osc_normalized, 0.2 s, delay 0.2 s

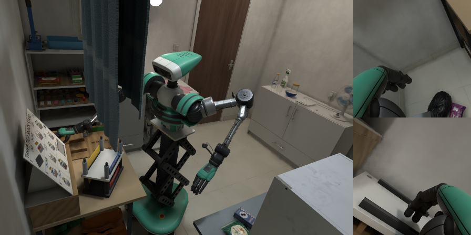R 635 -370 62, 55 -13 -82, 80 -19 57, 29, tips 15 25 124, 24 69 125, 7 69 125, -10 40 66, -21 39 60. L 172 482 151, -5 0 -100, -100 -1 5, 96, tips 15 12 123, 21 -106 124, 4 -106 125, -13 -107 122, -28 -104 102. Base. Camera 937 991 1014, -62 -62 -47, -75 65 13

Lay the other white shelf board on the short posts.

[0.000, 0.002, 0.000, 0.000, 0.000, 0.000, 0.84, 0.005, 0.048, -0.018, -0.008, -0.021, -0.011, -0.006, -0.017, -0.013, 0.000, 0.000, 0.000, -0.001, 0.003, -0.007, 0.000, 0.000, 0.000, 0.000, 0.000, 0.000, -1.00, 0.000, 0.000, 0.000, 0.000, 0.000, 0.000, 0.000, 0.000, 0.000, 0.000, 0.000, 0.000, 0.000, 0.000, 0.000, 0.000, 0.000, 0.000]
